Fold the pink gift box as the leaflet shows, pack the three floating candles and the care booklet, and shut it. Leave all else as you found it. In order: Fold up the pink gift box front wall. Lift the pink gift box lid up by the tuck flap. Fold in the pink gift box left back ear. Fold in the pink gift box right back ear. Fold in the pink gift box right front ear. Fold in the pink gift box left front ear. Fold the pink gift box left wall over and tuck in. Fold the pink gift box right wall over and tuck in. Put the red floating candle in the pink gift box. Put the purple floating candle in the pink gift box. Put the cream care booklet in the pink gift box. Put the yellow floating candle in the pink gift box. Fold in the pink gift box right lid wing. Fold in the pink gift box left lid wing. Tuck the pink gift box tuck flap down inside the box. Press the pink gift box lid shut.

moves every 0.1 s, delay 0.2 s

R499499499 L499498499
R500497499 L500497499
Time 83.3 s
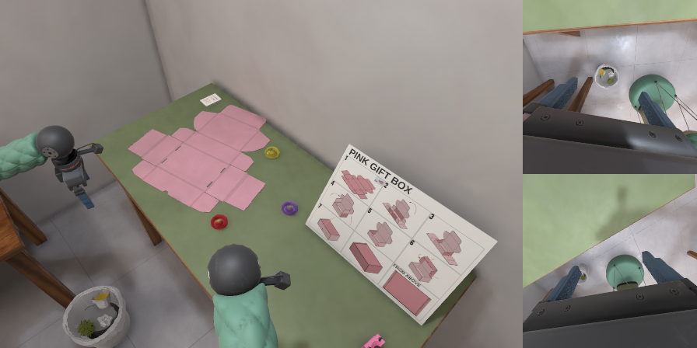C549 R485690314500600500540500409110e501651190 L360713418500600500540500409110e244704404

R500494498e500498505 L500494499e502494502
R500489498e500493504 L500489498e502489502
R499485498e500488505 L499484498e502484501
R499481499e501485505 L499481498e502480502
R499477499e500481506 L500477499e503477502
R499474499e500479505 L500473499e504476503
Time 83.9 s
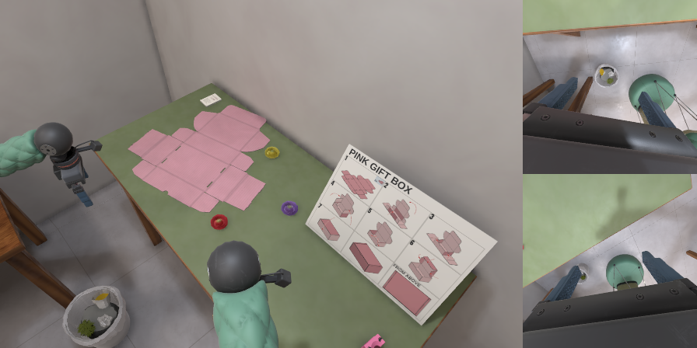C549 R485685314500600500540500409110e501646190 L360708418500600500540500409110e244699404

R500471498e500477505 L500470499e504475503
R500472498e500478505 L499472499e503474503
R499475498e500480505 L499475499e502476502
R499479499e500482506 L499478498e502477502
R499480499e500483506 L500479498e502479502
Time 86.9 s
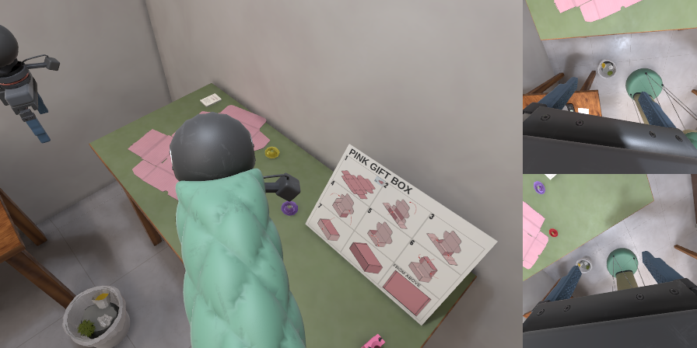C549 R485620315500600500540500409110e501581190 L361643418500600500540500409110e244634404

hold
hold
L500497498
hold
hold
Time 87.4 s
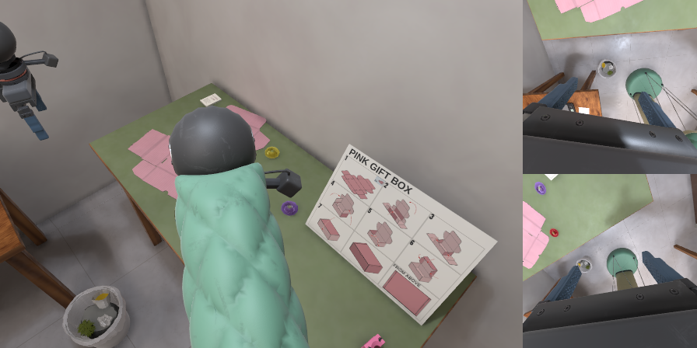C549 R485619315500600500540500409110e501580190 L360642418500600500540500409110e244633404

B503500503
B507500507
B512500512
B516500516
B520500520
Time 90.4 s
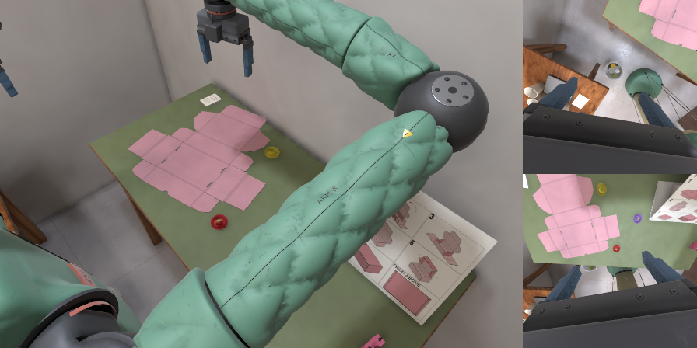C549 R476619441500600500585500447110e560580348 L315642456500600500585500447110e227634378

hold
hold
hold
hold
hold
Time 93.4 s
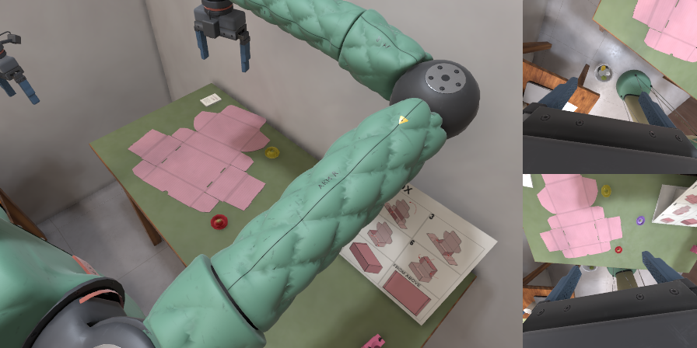C549 R475619444500600500586500448110e560580351 L322658464511599494586487451110e231646384

L511512505499499498500e506505511
L512512505499500498500e506504512
L513513505499500497500e506505511
L513513505499500497500e507506512
L514512505499500497500e507505512
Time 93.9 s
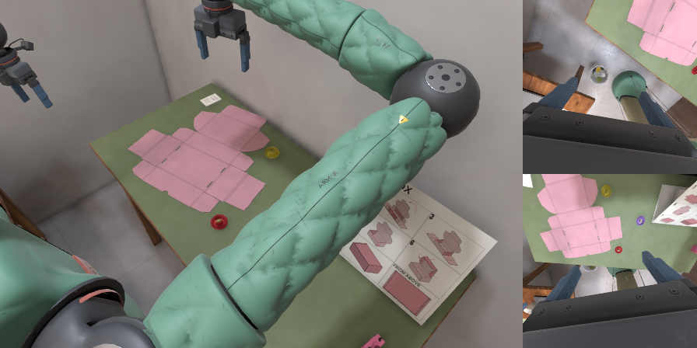C549 R475619444500600500586500448110e560580351 L327665468515599492586483452110e234651388

L515513505e507504513
L515514505499500498500e508504514
L516514505499500498500e508504514
L516513505499500497500e508503514
L517513505e508500515
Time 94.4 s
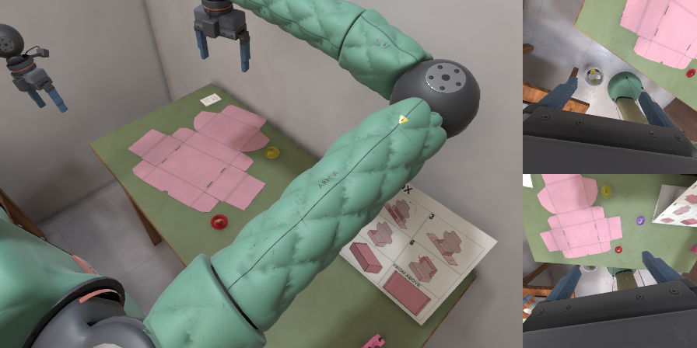C549 R475619444500600500586500448110e560580351 L335673471519598489585478453110e238656392

L518514505499501498500e509502516
L519513505499501498500e510502517
L519513505499501498500e510503516
L519513505e510500517
L519512505499500498500e510499517
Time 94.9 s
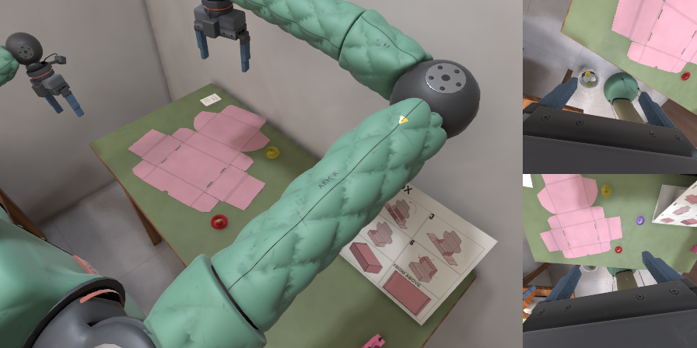C549 R475619444500600500586500448110e560580351 L344681474522597487584474452110e242659398

L519513504e510501516
L519512504500501499500e511502517
L520512504500501499500
L520511504500501499500
L520512504499501499500e513503517
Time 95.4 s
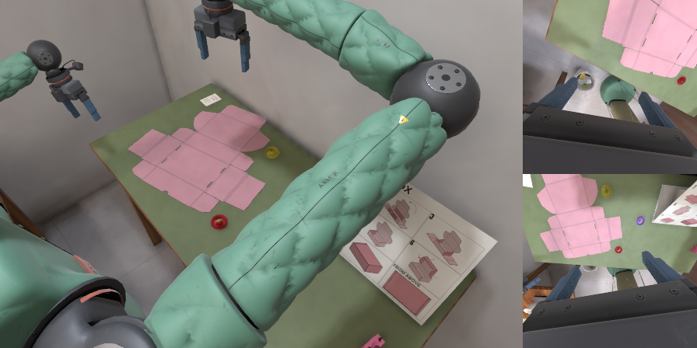C549 R475619444500600500586500448110e560580351 L354688478524596486583472452110e247660405

L519512504e514502518
L519511504500501500500e514504517
L519511503e515506517
L518509503500501500500e514505516
L518509503500501500500e515506516
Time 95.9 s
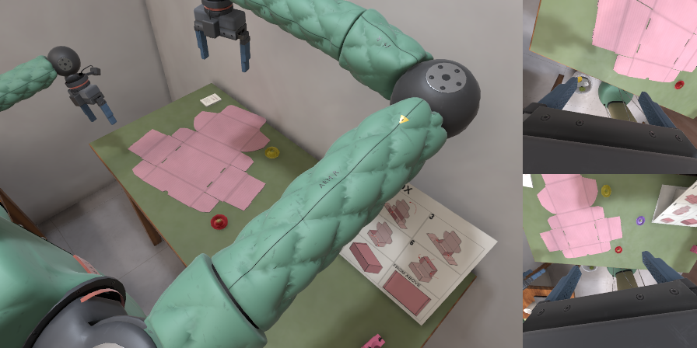C549 R475619444500600500586500448110e560580351 L364695480524596484582471451110e252659412

L518510504e516505517
L517510504501501500500e515505516
L516508504501501501500e515504516
L515508503501501501500e515504515
L515508503501501501500e515500516
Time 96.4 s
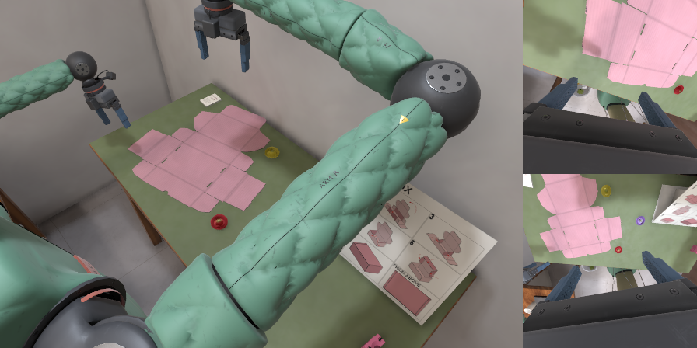C549 R475619444500600500586500448110e560580351 L373701483523596484581471449110e257658419

L514508503501501501500e514501515
L513507504501501501500e514500515
L512507504501501501500e514500514
L511507504501501502500e514500514
L510507504501500502500e514499514
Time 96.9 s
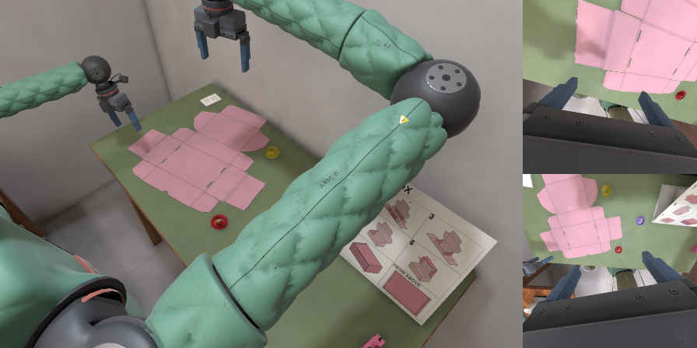C549 R475619444500600500586500448110e560580351 L380706485521596484581474447110e262655426

L509506504502500502500e513499513
L508505504e512495513
L508505504502501501500e512495513
L506504504502501502500e512496512
L505504504e513497512
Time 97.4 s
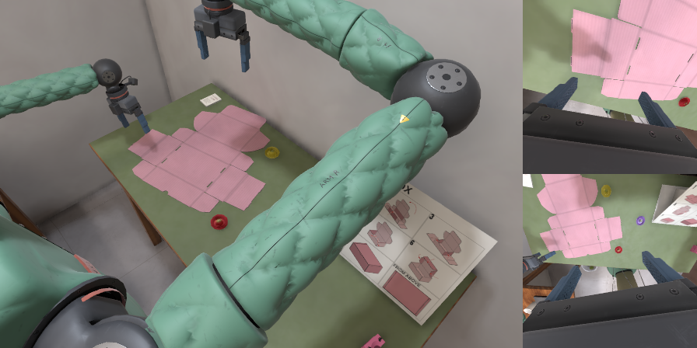C549 R475619444500600500586500448110e560580351 L385710488518597486581477446110e266651431

L505505505501500502500e512496512
L504505505502500502500e512496512
L503503504502500502500e512496511
L502503504502500502500e511496510
L502503505502500502500e511496510
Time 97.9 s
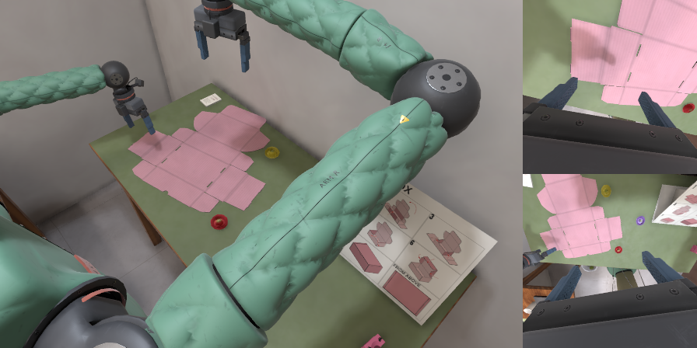C549 R475619444500600500586500448110e560580351 L387713491514598489581482445110e269647435

L501503505502500502500e512495511
L501502505502500502500e510493510
L500502504501500502500e510496509
L500502504501500502500e509497508
L499501504502500502500e509496508
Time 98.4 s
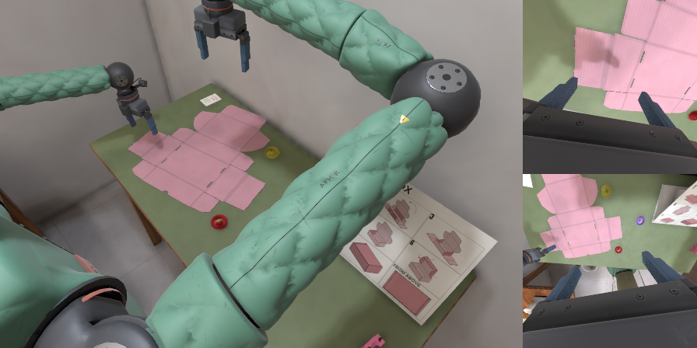C549 R475619444500600500586500448110e560580351 L388716494511599492582486445110e272642438

L499500504502500502500e509495508
L498500504502500502500e509495508
L498501504e508496507
L498501504501500501500e507497506
L498500503501499502500e509498507
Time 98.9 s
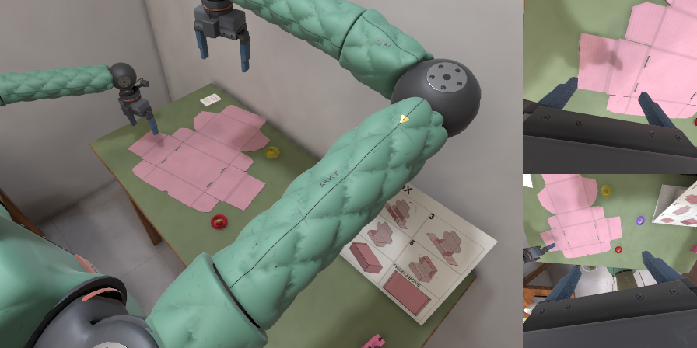C549 R475619444500600500586500448110e560580351 L387717497508600494582490444110e273638440

L498500503e507497506
L498499503502500501500e507496506
L498499502e508499506
L499498502501500501500e508499506
L499499501e508500506
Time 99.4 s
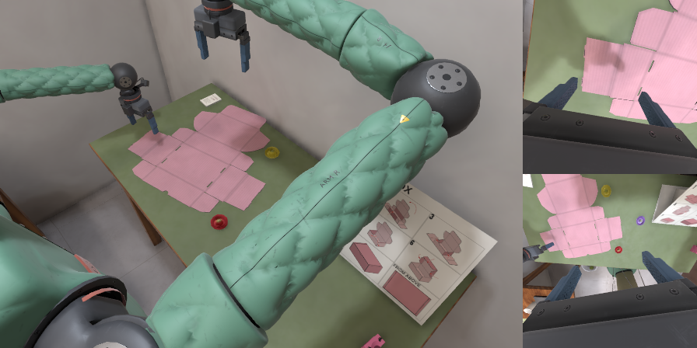C549 R475619444500600500586500449110e560580351 L386718499506600496583493444110e274635441

L498499501501500501500e508499506
L498500501e507501505
L499498501501500501500e507501505
Le507501505
L500498499
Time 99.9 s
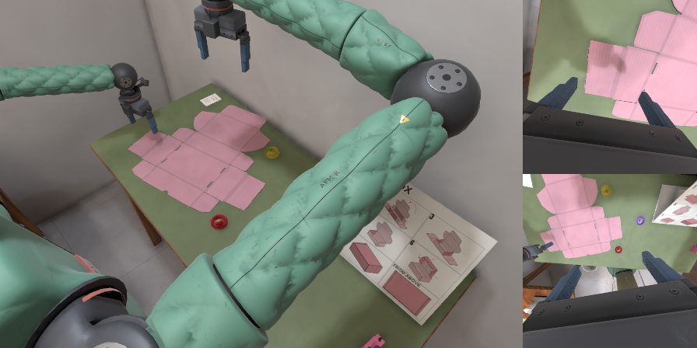C549 R475619444500600500586500448110e560580351 L385719500504600497583495444110e275634442

hold
hold
L500498499
hold
L500497498
L500496498
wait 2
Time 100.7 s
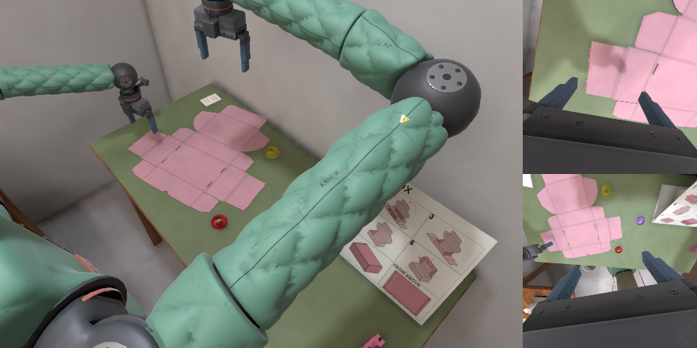C549 R475619444500600500586500448110e560580351 L385719500504600497583495444110e275633442

hold
R504487493 L500494498
R508479486 L500490498
R513488476 L500486498
R517508469501501501500 L499484497
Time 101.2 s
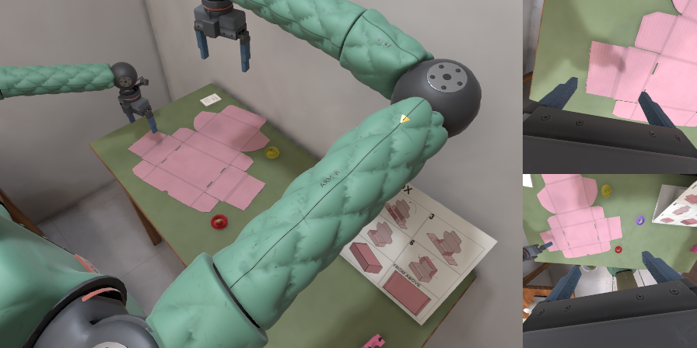C549 R476616443500600500586500448110e561578348 L385717501504600497583495444110e274633442

R517533473 L497485496
R512550483e515529492 L495488495
R505560494500500501500e508533502 L491492495
R501564499500501501500e506533504 L488496495
R499564501 L487500494
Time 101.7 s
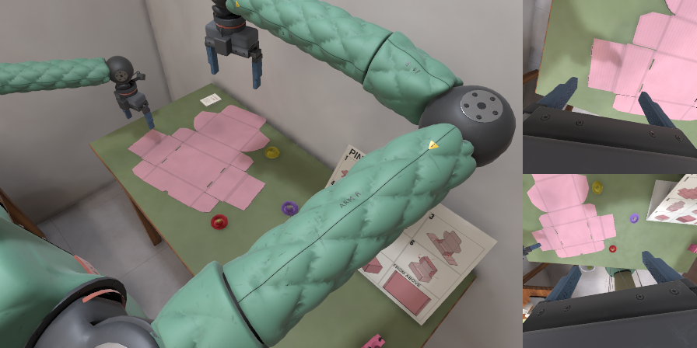C549 R482629432499600501585501448110e570588340 L383711499504600498583496444110e271631440

R499564501 L489504493
R500564502501501501500 L492507495500499500500
R500565502e499536509 L496511497
R500564503 L500515500
R498564504 L503518502
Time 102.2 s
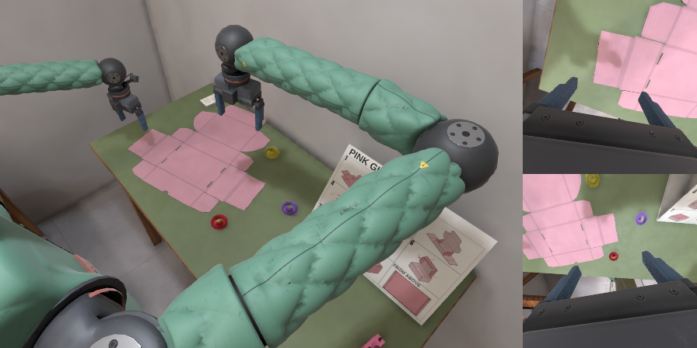C549 R482662433498600501584502446110e572605342 L378714497504600497583495445110e268631437

R497564505501501501500 L507518504e516506512
R497564505 L511518505
R497564505 L513516505
R495563504 L512515504
R495563505e487535514 L508513503
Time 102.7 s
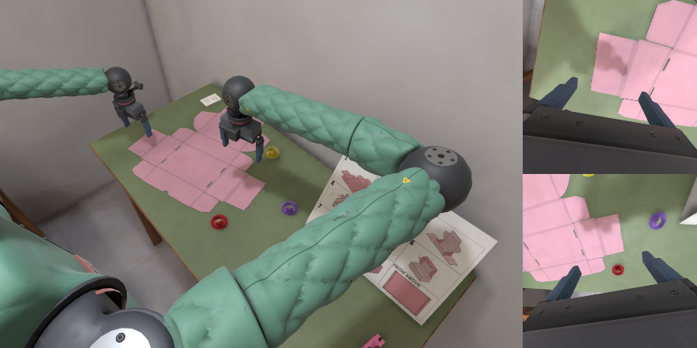C549 R481696436497600502584503446110e570623346 L381723499504600497584495445110e273634441

R495562504501500501500 L506511501
R498552502 L503509500
R498539499 L501506499
R500521499
R500507499 L500500498
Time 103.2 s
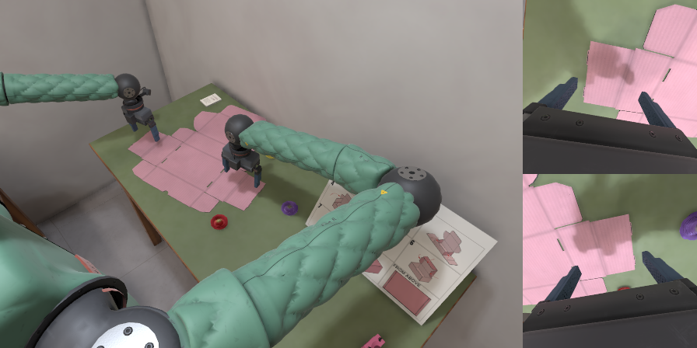C549 R479727439496600502584504445110e566639349 L384730501504600497583495445110e276637442

hold
hold
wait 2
R501498498
R501497498
hold
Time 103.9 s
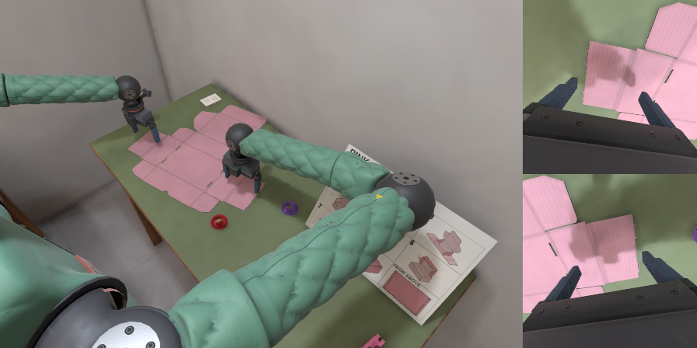C549 R479731439496600502584505446110e565640349 L384731501504600497584495445110e276637442

hold
hold
R500508499 L500507499
R500517500500500499500 L500515500501499501500
R500520500 L500517499
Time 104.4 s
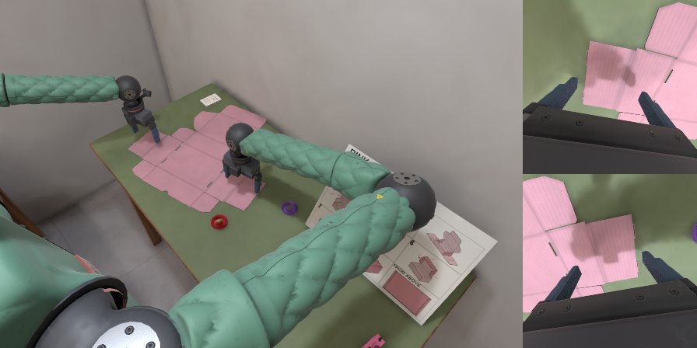C549 R479731439496600502584505445110e565640349 L384731501504600497584495445110e277638443

R500515500 L501513499
R500510499 L500509499
R500507498 L500506499
R500503498 L500503499
hold
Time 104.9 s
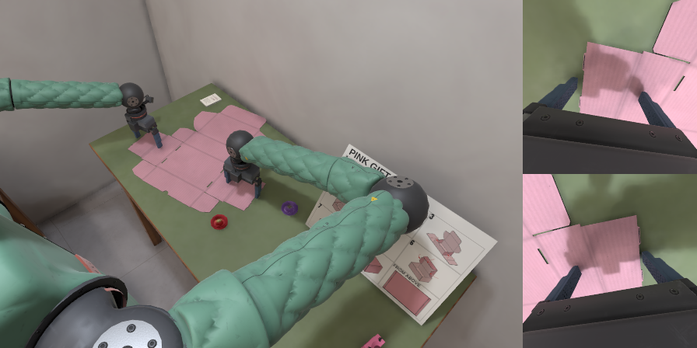C549 R479739439497600502584504445110e564645350 L384739501503600498584496446110e278640443

R500500499
hold
L501499498
R498500501 L502499497
R495500502 L505500496
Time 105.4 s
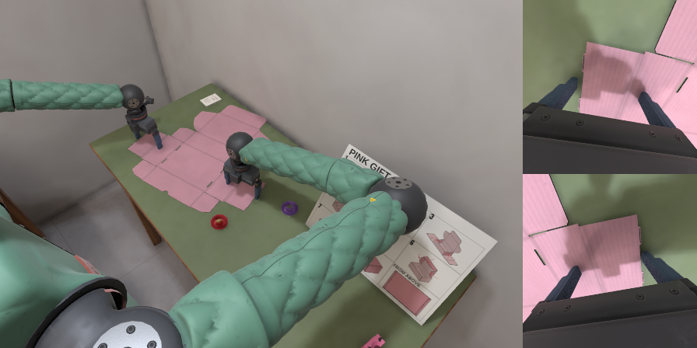C549 R479740439497600502584503445110e563645351 L384740501503600498584497446110e279641443

R492500504501500501500 L508500494
R491500504 L509499493
R493498503500500500500 L507497494500500500500e508501505
R493496501500500499500 L507496494501500500500e509500506
R491496497 L505496490500500500500
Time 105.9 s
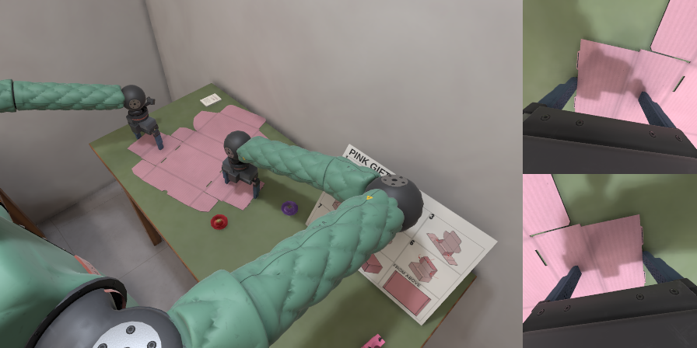C549 R478740440499600501584502445110e562645353 L385740500501600499584499446110e279641444

R488497492 L502497484
R485497489 L499497481
R485497489501500502500 L499497482499501498500
R488496494500500500500 L503496486500501500500
R491494499498500497500 L507494491502500503500
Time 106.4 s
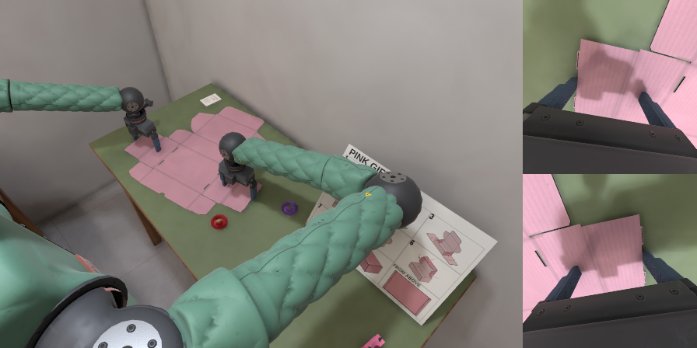C549 R475739436501600500584499445110e562644353 L382739496499600501584501446110e276639442

R492492503497500495500 L509493494503500505500
R491491504496500494500 L510492493504500506500
R490491504495500493500 L511491492505500507500
R489490505495499492500 L512491492505500509500
R488491505495499492500 L513493491505501509500
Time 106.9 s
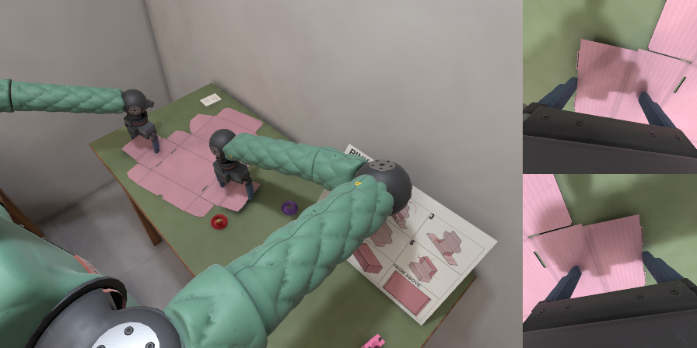C549 R474736435515598491582483445110e555640362 L383736495486598510583518447110e280639444

R487493506495500491500 L514494491505501509500
R487496506495500492500 L514496490505501507500
R487497506496499494500 L513498491504501506500e521502512
R490499504498499498500 L510501492e517502509
R494500502501500501500 L507501495499500499500e508503504
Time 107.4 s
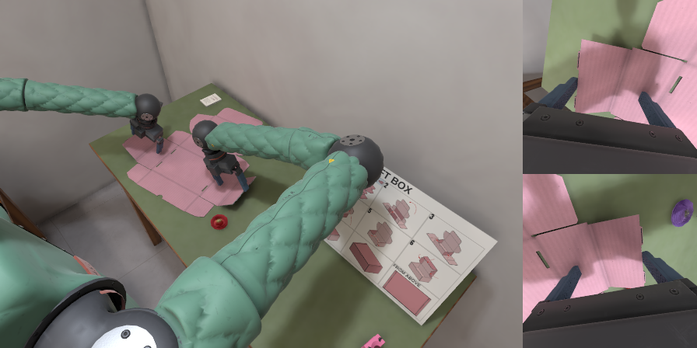C549 R470732437534592478577460450110e543635374 L386731493467592522577540451110e289639450

R500498498 L501498498
R503490496503500504500 L497491501497501496500
R504480495506500509500 L496480502494501491500
R502471495510502514500 L500471504491502486500
R488473497511511514500 L514472511490510486500
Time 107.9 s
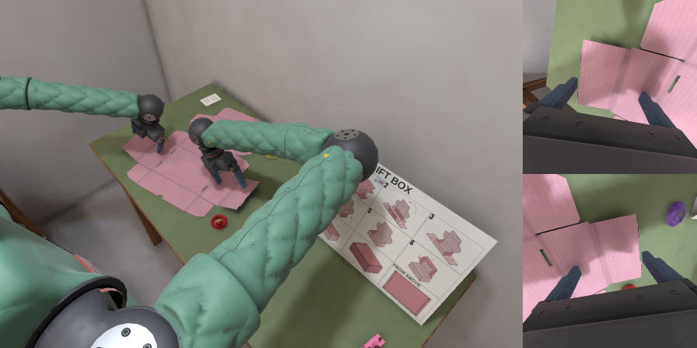C549 R471728438531593480578463449110e545633372 L385728494469593520578537449110e286638449

R474481500510520511500 L530480521490519489500
R462490505509527507500 L544489532491527493500e534501520
R458495507507531505500e483514513 L550495538493531495500e546503525
R456496507506532504500 L553496539494532496500e551505525
R455495506507532504500 L553494537494533496500e555508524
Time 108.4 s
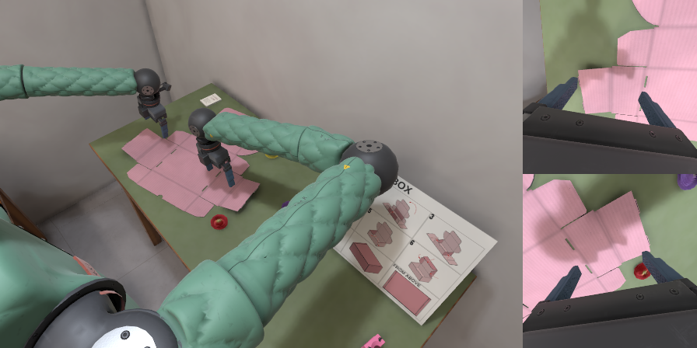C549 R455720439509599491553487416110e549635369 L404720508491599509555512417110e293635453

R455495505507532504500 L553493535495533496500e558506523
R454495504506532503500 L552494533495533497500
R451498506506533503500 L554497533496533498500
R451501509505533502500 L553501532496533499500
R449505511504533501500 L554504531497533499500
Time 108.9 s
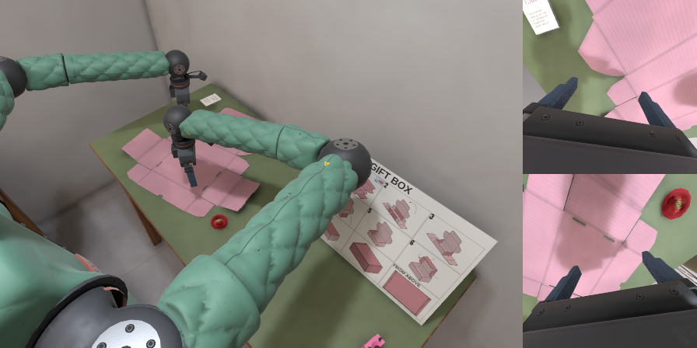C549 R434718443501600498505498400110e538642377 L428718524499600501506501400110e320637463

R447506511503533500500 L554506529498533500500e581510510
R448511509503531499500 L551511527499532500500e582512505
R455515508503528499500 L545514523499528501500e581513500
R470522504502518500500 L529521513500518501500
R487523501501508500500 L513523504501508500500
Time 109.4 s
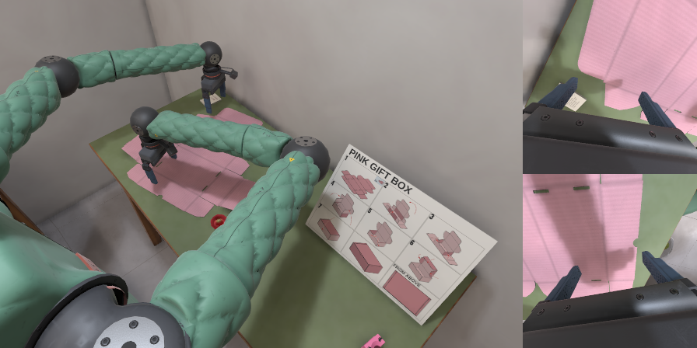C549 R408724449502600503452503413110e517651388 L455724539499600496452496412110e355641466

R498515499 L501516500
R499505499
hold
L500498498
R501500498 L500501498
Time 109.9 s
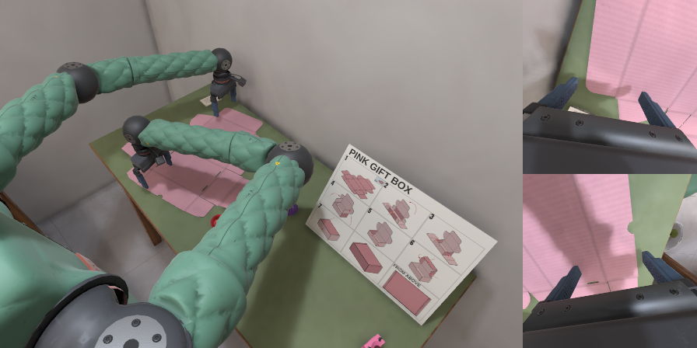C549 R405731450503600503445504416110e512655388 L458731541498600496446496416110e361645465

R501511499 L500512497500501501500
R501522499501501500500 L499522496
R501524499 L500523496
R501516499 L499515498
R501507501 L499506496
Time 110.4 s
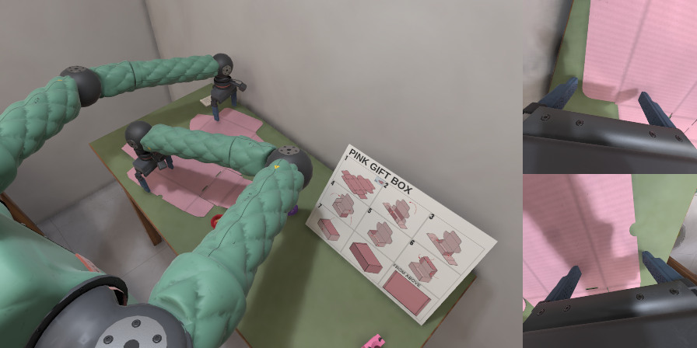C549 R405738450503600504445505417110e512659388 L458738540498600496445495417110e363649464

R502501502 L497501494
R504501505 L495501492
R506500507501500500500 L494500491500500501500
R506498507500500500500 L496498492500500501500e505501499
R507495507500501501500 L496496492501500500500
